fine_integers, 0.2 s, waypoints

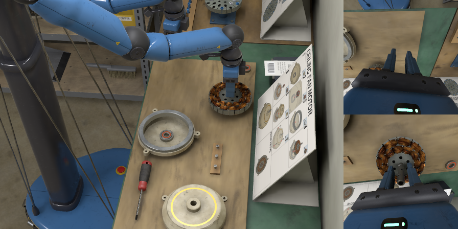R 557 47 91, 0 0 -100, -5 100 0, 36. L 360 180 159, 0 0 -100, 19 98 0, 28. Base. Camera 640 -1313 1436, -14 67 -73, 99 15 -6
55682,4694,9052,794,-31386,20,3599,35953,17975,15869,3039,31238,-18,2792,0,0,0

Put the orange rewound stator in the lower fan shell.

55648,4673,9034,794,-31385,19,213,35948,17972,15869,3038,31240,-19,2792,2,32,3
